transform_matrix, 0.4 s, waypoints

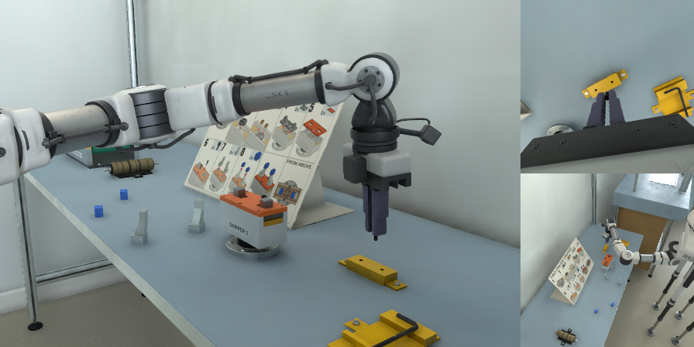R 813 -112 887, 9 -1 -100, -25 -97 -1, 8. Base. Camera 263 -594 1141, 55 80 -24, 82 -57 0
matrix: 0.964 -0.251 0.085 0.813 -0.251 -0.968 -0.013 -0.112 0.086 -0.009 -0.996 0.887; gripper: 0.008
base: 0.000 0.000 0.000

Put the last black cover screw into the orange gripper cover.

matrix: 0.929 0.245 0.277 0.793 0.265 -0.964 -0.035 -0.070 0.259 0.106 -0.960 0.922; gripper: 0.000
